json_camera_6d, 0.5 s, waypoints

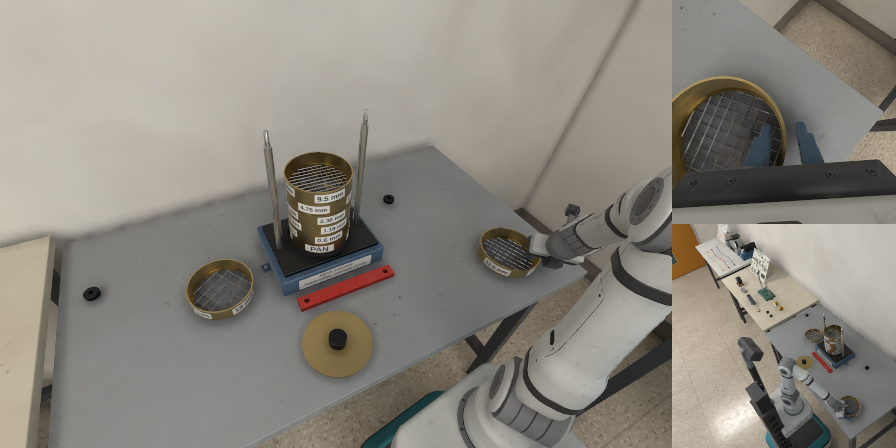R 537 88 928, 13 29 95, 95 24 -20, 30. Base. Camera 1489, 3 -71 -70
{"arm": {"position": [0.537, 0.088, 0.928], "rotation": [0.281, -0.929, 0.243, 0.952, 0.236, -0.197], "gripper": 0.030}, "base": [0.000, 0.000, 0.000]}

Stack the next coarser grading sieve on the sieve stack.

{"arm": {"position": [0.538, 0.088, 0.929], "rotation": [0.281, -0.928, 0.243, 0.951, 0.237, -0.197], "gripper": 0.000}, "base": [0.000, 0.000, 0.000]}
